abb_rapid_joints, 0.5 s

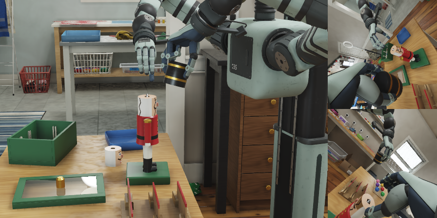R joints 130 28 56 113 2 -7 -58, 446 79 292, 6 43 -90, 32 85 42, 66, tips 13 0 104, 18 79 105, 3 79 106, -10 79 102. L joints 156 72 57 112 64 -31 -107, 446 287 334, 28 7 -96, -41 91 -6, 45, tips 13 -11 104, 20 -69 105, 5 -68 105, -8 -36 46. Torso joints 716. Base. Camera 839 1337 530, -31 -92 -25, -95 32 0
T_ROB_R: MoveAbsJ [129.9,27.8,56.4,113.4,2.2,-6.7,-57.7], vmax, fine, tool0;
T_ROB_R: g_MoveTo 66.2;
T_ROB_R: Set_thumb [12.9,0.2,104.4];
T_ROB_R: Set_index [17.7,78.6,105.4];
T_ROB_R: Set_middle [3.4,79.3,105.6];
T_ROB_R: Set_ring [-10.5,79.2,101.9];
T_ROB_L: MoveAbsJ [156.0,71.5,56.7,111.6,64.1,-31.0,-107.4], vmax, fine, tool0;
T_ROB_L: g_MoveTo 45.1;
T_ROB_L: Set_thumb [12.7,-10.9,104.4];
T_ROB_L: Set_index [20.1,-68.7,105.4];
T_ROB_L: Set_middle [5.3,-68.4,105.1];
T_ROB_L: Set_ring [-8.2,-35.9,46.4];
Set_torso [715.9];
Set_base [0.0,0.0,0.0];

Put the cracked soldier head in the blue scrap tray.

T_ROB_R: MoveAbsJ [137.6,13.6,53.8,104.3,6.0,-20.4,-78.3], vmax, fine, tool0;
T_ROB_R: g_MoveTo 66.1;
T_ROB_R: Set_thumb [12.9,-0.6,104.5];
T_ROB_R: Set_index [17.7,78.4,105.5];
T_ROB_R: Set_middle [3.4,79.1,105.6];
T_ROB_R: Set_ring [-10.5,79.9,102.5];
T_ROB_L: MoveAbsJ [156.3,71.1,56.2,110.0,64.8,-33.0,-111.0], vmax, fine, tool0;
T_ROB_L: g_MoveTo 30.1;
T_ROB_L: Set_thumb [13.7,-31.8,100.4];
T_ROB_L: Set_index [18.9,-58.4,104.3];
T_ROB_L: Set_middle [5.2,-58.1,103.1];
T_ROB_L: Set_ring [-8.2,-36.0,46.3];
Set_base [-0.1,-0.1,0.0];
